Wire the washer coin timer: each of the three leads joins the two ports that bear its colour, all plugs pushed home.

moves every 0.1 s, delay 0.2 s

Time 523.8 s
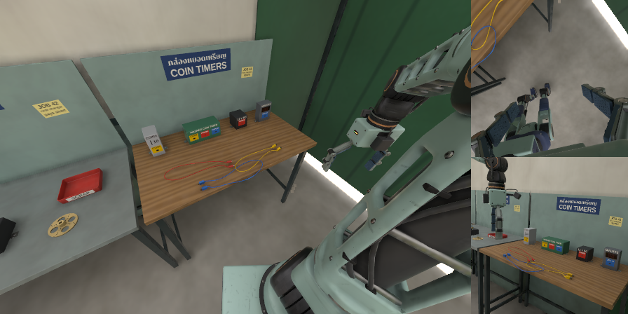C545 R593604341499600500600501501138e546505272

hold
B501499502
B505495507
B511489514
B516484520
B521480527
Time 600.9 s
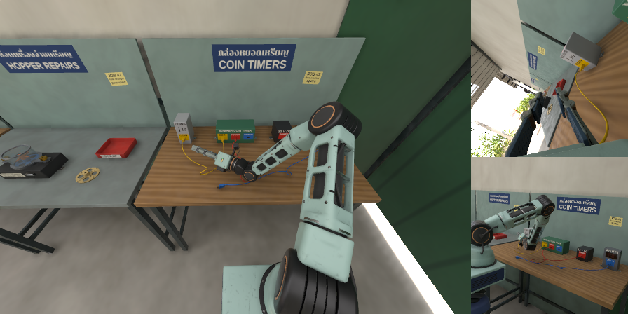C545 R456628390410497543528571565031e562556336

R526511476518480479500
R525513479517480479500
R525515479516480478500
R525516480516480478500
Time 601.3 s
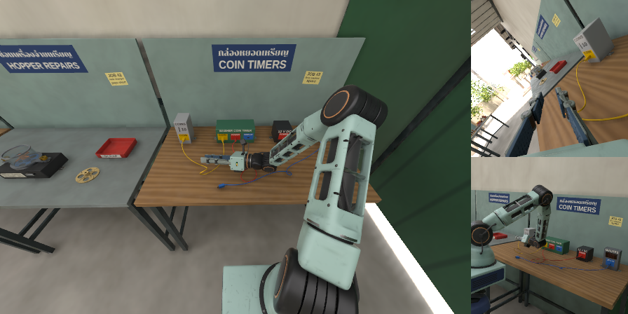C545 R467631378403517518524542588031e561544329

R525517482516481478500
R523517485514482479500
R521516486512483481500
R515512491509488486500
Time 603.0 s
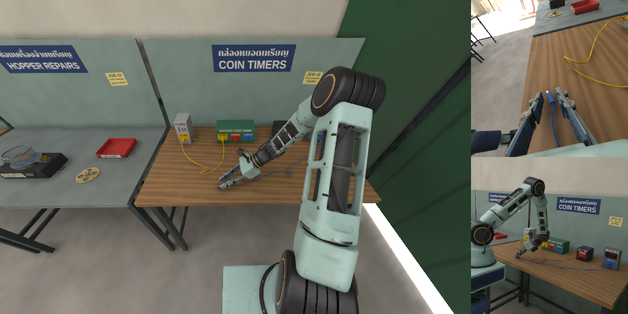C545 R484656364424564490488501599031e550535326

hold
hold
R500501500500500500490
R500500500500500500490
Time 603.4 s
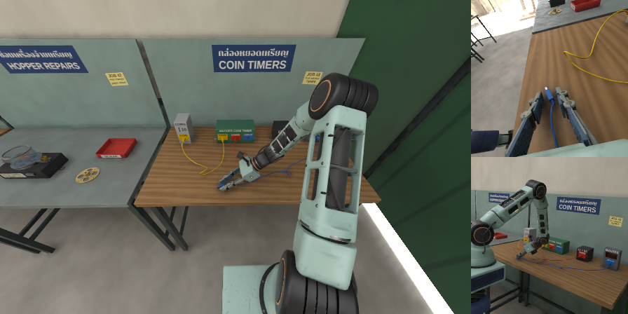C544 R484659364424564490488501599031e551538328

R500500501500500499470
hold
R500500500500500500500
hold
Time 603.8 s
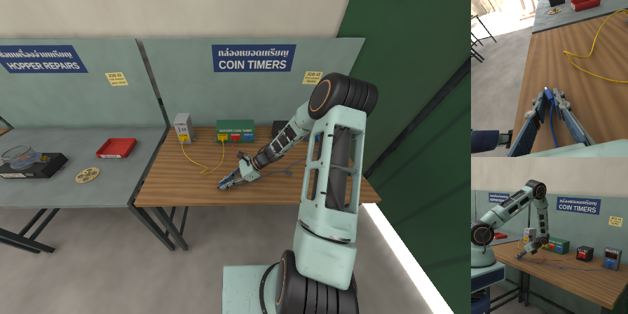C545 R484659364424564490488501599014e551538328

hold
hold
hold
R500493500
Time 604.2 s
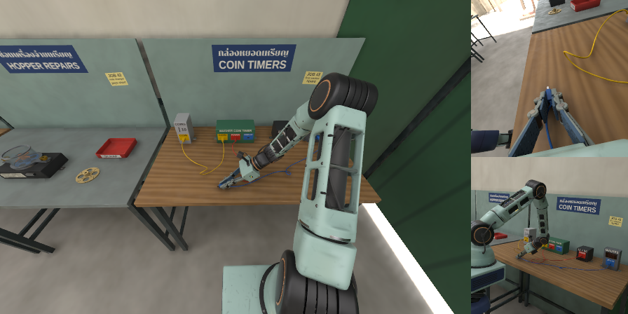C545 R484659364424564490488501599010e551538328

R500483500
R501469500500501500500
R502458501498502501500e497476477
R506453506495504504500e502480479
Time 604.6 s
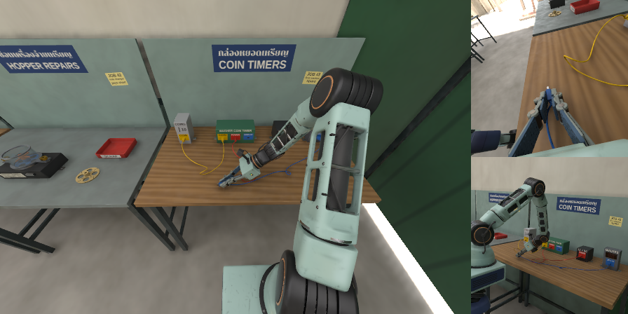C545 R485654364424564490488501599010e550535326

R510458510491508508500
R516469516486513512500
R520480520483516514500
R523486523481518515500
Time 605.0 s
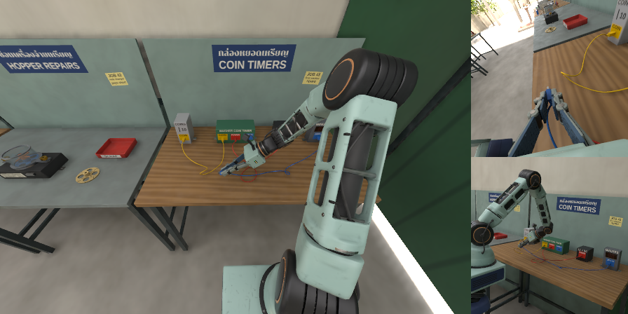C544 R489634368417555493500513599010e552527318

R523489523481519516500
R523492525481520516500
R523495527481520515500
R523498529481519515500
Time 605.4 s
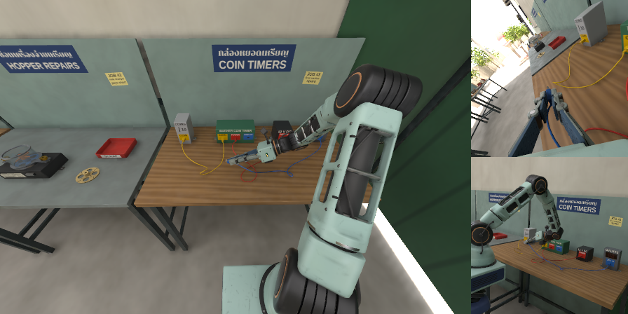C545 R498629377407537503518539590010e559532320

R523500532481519515500
R524503534482520515500e522524506
R524505534482520515500
R524506535481520515500
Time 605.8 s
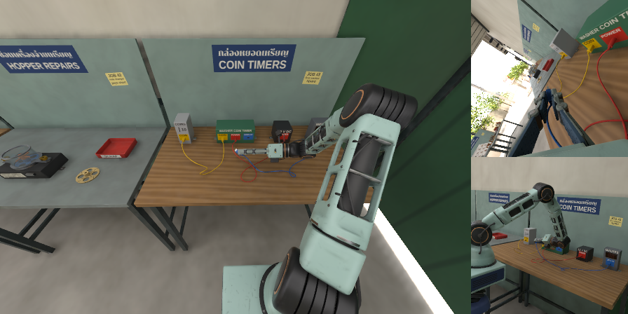C545 R508628390404519522529568567010e568542324

R523507538481519515500
R523509539481519515500
R523510539481520514500
R523512540481520514500
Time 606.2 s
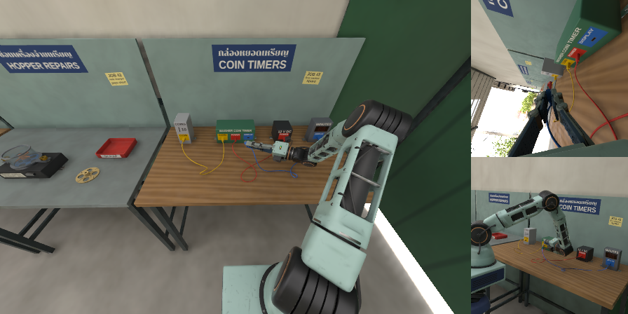C545 R520632408412506547524591532010e576553327

R523512540482519514500
R521512536484517513500
R517510531486515510500
R511507521490511507500
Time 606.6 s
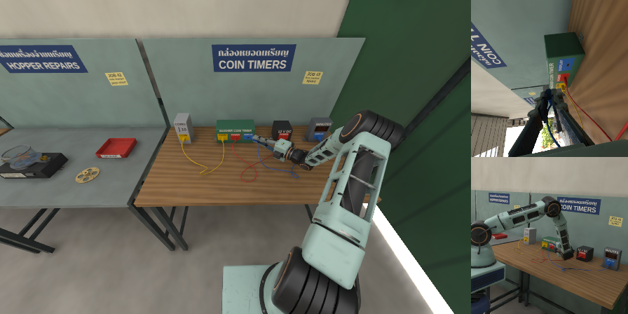C545 R530637425427505568508600501010e578560329

R507504513494506504500
R503502506
R500501502499501500500
hold
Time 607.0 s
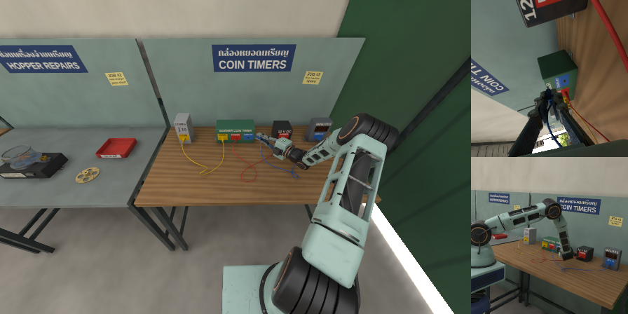C545 R533639432434507575500600491010e578561330

hold
R495506501
R489513503
R482520506
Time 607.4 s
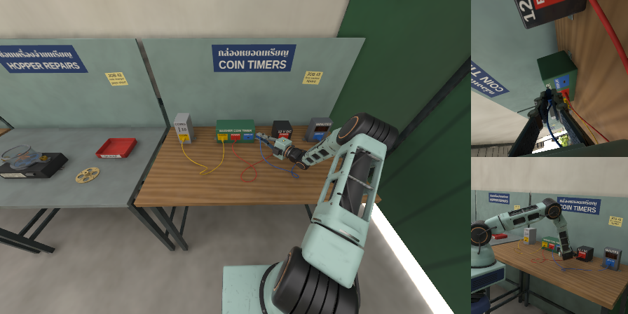C545 R533639432434507575500600490010e578561330

R479523507500500501500
R480523508
R484520509
R491512509
